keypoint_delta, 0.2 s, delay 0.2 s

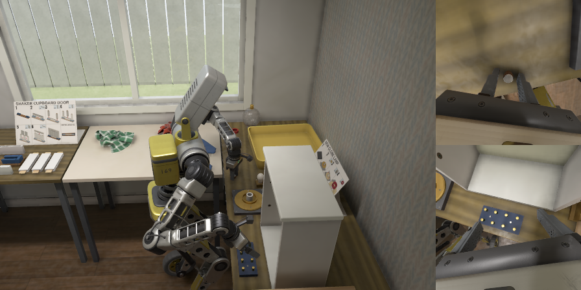R 101 1069 926, 50 82 28, 48 0 -87, 110. L 75 1215 1534, 0 100 0, -47 0 -88, 36. Base. Camera 1231, -1 55 84, 100 1 0

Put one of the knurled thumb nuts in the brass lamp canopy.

R500500500 L500499500512501524486501476 B500500500
